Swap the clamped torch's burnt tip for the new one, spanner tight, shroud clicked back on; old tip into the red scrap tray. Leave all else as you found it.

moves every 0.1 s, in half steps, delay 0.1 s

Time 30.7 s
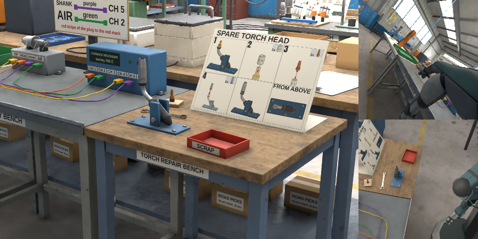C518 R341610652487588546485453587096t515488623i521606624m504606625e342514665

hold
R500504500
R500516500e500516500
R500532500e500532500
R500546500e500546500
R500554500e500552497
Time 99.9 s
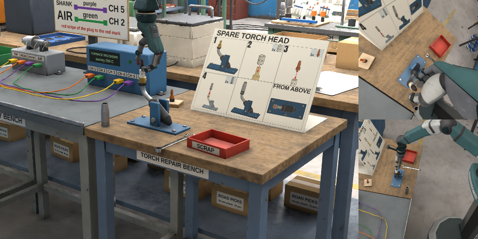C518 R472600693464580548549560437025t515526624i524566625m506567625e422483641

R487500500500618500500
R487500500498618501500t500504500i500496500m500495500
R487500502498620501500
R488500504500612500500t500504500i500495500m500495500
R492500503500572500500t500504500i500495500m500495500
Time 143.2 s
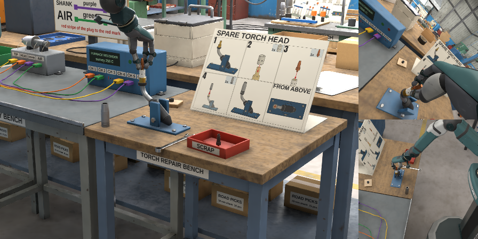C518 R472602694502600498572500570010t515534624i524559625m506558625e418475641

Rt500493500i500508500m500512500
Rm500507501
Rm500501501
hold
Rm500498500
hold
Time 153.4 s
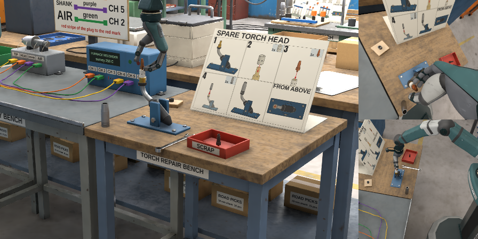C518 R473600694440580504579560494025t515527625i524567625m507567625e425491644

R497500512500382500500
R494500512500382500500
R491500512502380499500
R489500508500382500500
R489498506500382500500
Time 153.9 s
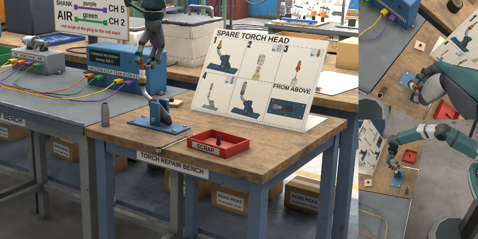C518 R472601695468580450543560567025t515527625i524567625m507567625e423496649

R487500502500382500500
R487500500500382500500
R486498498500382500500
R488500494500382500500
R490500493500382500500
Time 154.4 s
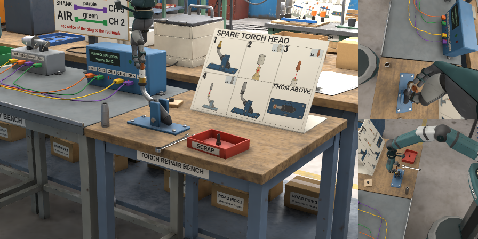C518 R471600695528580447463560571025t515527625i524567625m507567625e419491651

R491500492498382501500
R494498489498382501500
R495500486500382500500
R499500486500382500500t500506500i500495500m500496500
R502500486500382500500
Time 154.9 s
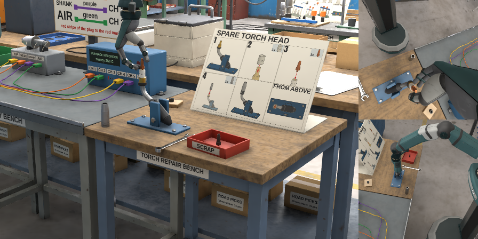C518 R471600694560580499420560502025t515527625i524567625m507567625e416483649

R503500488500390500500t500506500i500495500m500496500
R501500494500428500500t500501499i500495500m500496500
Ri500495500m500496500
Rt500500499i500495500m500495500
R500500500500500500500i500500499m500495500
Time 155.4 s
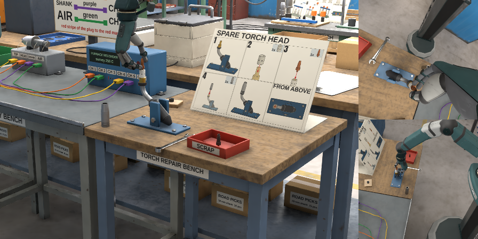C518 R471600694549580535435560454014t515531624i524560626m507560625e416480646

Rm500495500
Rt500500501m500495500
R501500502500508500500t500505499i499496500m499498499
R501500504500548500500t501512497i499493499m499496497
R499500508500590500500t502516495i498491498m499494496
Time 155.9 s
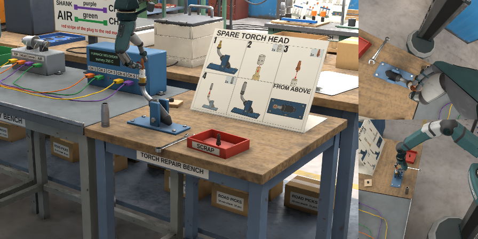C518 R471600694551580532433560457012t515531624i524559625m506556626e416481647

R500500513500614500500t502513496i499493498
R500502513500620500500t503513496i498492497
R502502513500620500500t505512496
R504502512500618500500t506513497i498490497m500498500
R507502510502618499500t507513496
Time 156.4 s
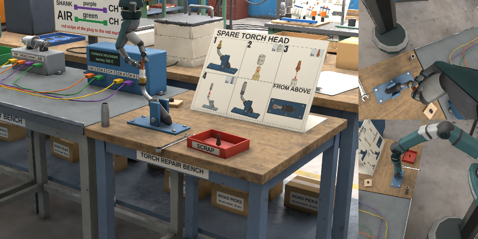C518 R471600695554580473428560534005t512534623i524557625m506550622e418489651

R509502508502618499500
R511502504502618499500
R511502502502618499500
R512502499502620499500
R512502496500618500500t508512496i498491496m500499499
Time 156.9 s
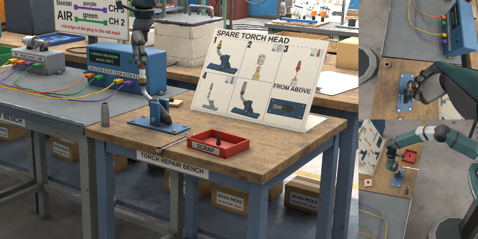C518 R472600695503580440495560580003t512535623i524556626m506550623e422496650

R511502494500618500500t505513496i498492497
R508502491500618500500
R507502490502618499500
R506502488500618500500
R503502488500620500500
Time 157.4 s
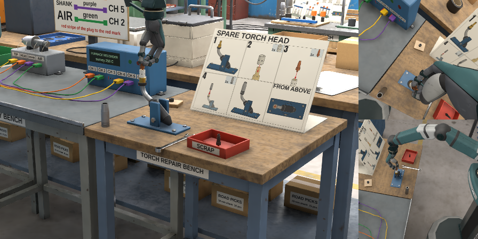C518 R473600695450580468567560543002t511536623i525556626m506550622e425494646

R500502487500618500500
R496502485500618500500
R495502486498618501500
R492502486500618503500
R489504488500618503500
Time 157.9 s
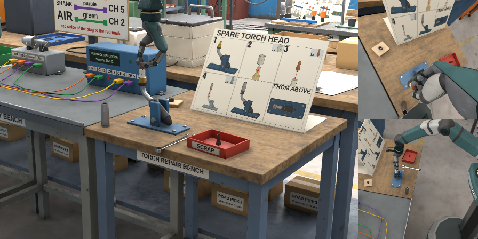C518 R473600694448580529571560462002t511536623i525556626m506550622e424485642

R486502491500618503500
R485502494500618503500t505513496i497491497m500497500
R484504495498618504500
R483502498498618504500
R482502503500618503500
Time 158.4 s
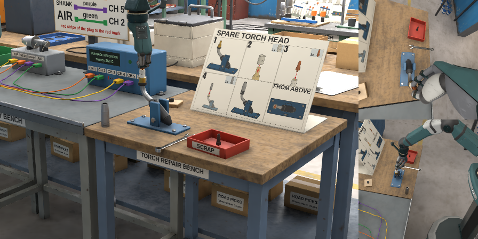C518 R472600694500579561501561421002t511536623i525556626m506549623e419479643

R484502505498610501500
R488502504498572501500
Rt505513496m500499499
R494502499498504501500t505508498i498496498m500503500
Rt504499500i500505499m501512502
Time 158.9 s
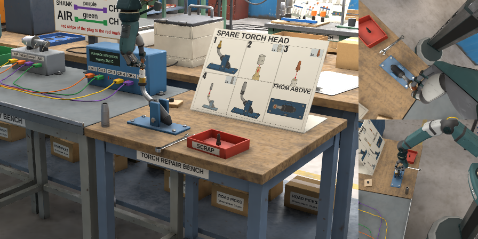C518 R472600694536580549453561436002t511535623i525556626m506549623e417479645

Rt504493501i500511500m500514502
Rt503492501i499511500m500516502
Rt503494500i499509500
Rt501497500i499503500m500505501
R501500502i500500501
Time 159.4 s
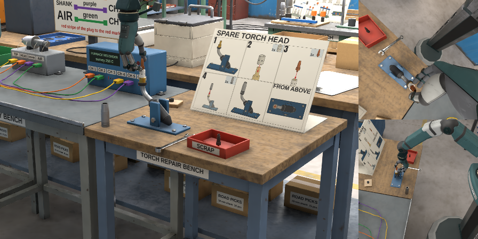C518 R471601694535580549453560435026t516526624i524568625m506567625e417479645

R501500502500492500500t499501500i500499500m500499500
R506500498500452500500
R511500494500410500500
R514500495500386500500
R513500498500382500500
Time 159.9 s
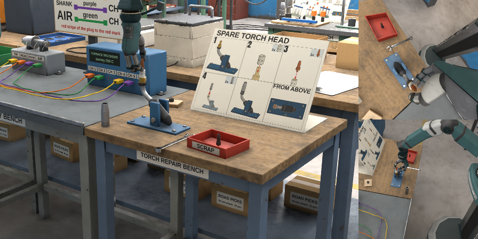C518 R471601693512580559484560422025t515527624i524567625m506567625e420480643

R511500502500382500500
R512500506502382499500
R510500507502380499500
R510500507500380500500
R507500510500382500500
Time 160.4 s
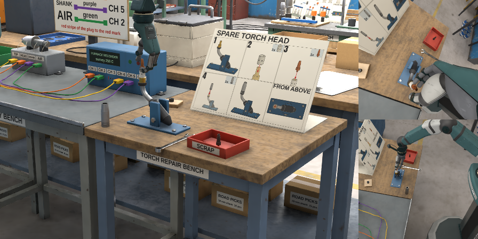C518 R472601694454580539561560448025t515527624i524567625m506567625e424486642

R504500512500382500500
R501500514500382500500
R500500513502382499500
R497500512502382499500
R494500512500382500500
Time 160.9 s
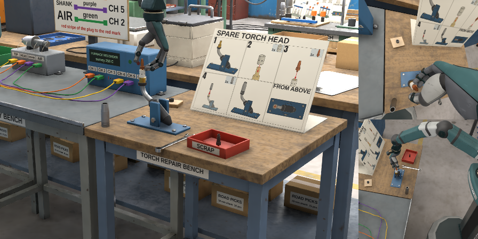C518 R473601694444580479575560528025t515527624i524567625m506567625e425494646

R493500510500382500500
R490500507500382500500
R489498506500382500500
R487500502500382500500
R487500500500382500500
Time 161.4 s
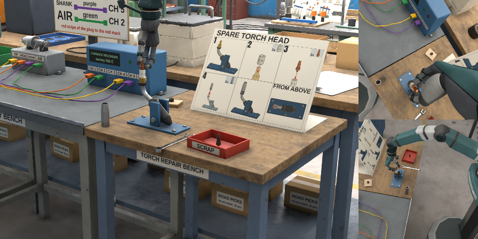C518 R472601695491580441512560579025t515527624i524567625m506567625e422496650

R486500498500382500500
R486498495500382500500
R490498493500382500500
R491500492498382501500
R494500489498382501500
